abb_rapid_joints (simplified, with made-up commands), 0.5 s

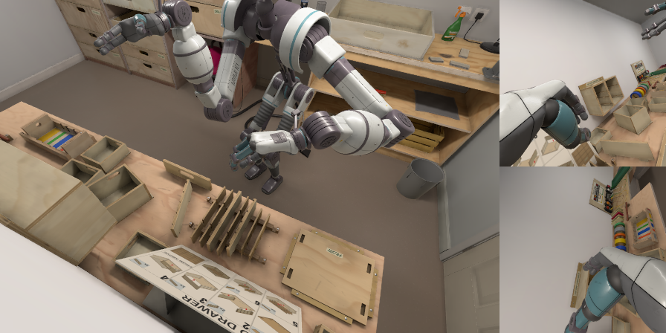R joints 70 -21 -4 132 -11 -91 96, 731 -37 538, 72 69 8, 67 -67 -32, 119, tips 21 -14 152, 30 130 154, 6 130 155. L joints 20 67 23 119 86 -38 2, 674 421 311, 51 -39 -77, -77 20 -61, 19, tips 22 -38 153, 30 -76 155, 6 -77 154. Torso joints 418. Base. Camera 982 757 849, -46 -44 -77, -71 70 3
T_ROB_R: MoveAbsJ [70.5,-21.4,-4.5,131.6,-10.8,-91.5,95.6], v10, fine, tool0;
T_ROB_R: g_MoveTo 119.0;
T_ROB_R: Set_thumb [21.3,-13.6,151.9];
T_ROB_R: Set_index [29.9,129.6,153.6];
T_ROB_R: Set_middle [5.8,130.3,154.5];
T_ROB_L: MoveAbsJ [20.3,67.3,23.5,119.3,86.2,-37.6,2.0], v10, fine, tool0;
T_ROB_L: g_MoveTo 18.6;
T_ROB_L: Set_thumb [21.8,-37.9,152.9];
T_ROB_L: Set_index [29.7,-76.5,154.8];
T_ROB_L: Set_middle [6.0,-77.3,154.5];
Set_torso [418.4];
Set_base [0.0,0.0,0.0];

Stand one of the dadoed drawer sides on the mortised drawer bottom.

T_ROB_R: MoveAbsJ [70.5,-21.4,-4.4,131.6,-10.7,-91.5,95.6], v10, fine, tool0;
T_ROB_R: Set_thumb [21.3,-13.5,151.9];
T_ROB_L: MoveAbsJ [28.6,74.3,9.2,114.6,92.1,-37.5,-21.1], v150, fine, tool0;
T_ROB_L: g_MoveTo 18.5;
T_ROB_L: Set_thumb [21.8,-38.9,153.0];
T_ROB_L: Set_index [29.7,-77.5,154.8];
T_ROB_L: Set_middle [6.0,-76.9,154.9];
Set_base [0.1,0.1,0.0];
